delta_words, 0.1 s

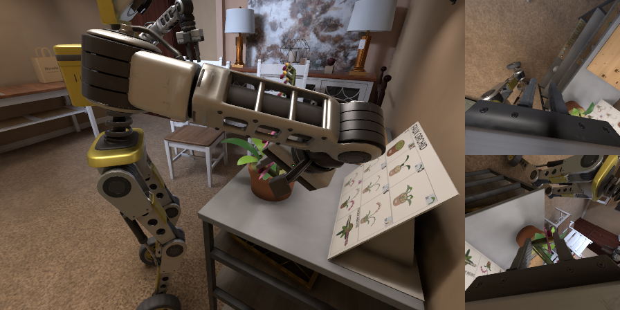R 82 239 385, -32 67 67, -78 -59 23, 42. L -175 78 1102, 13 99 4, 97 -12 -21, 26. Base. Camera 1244, 0 46 89, 100 0 0

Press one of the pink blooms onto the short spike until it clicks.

R right 0 tipaway 0 close 7 L right 0 B500500500
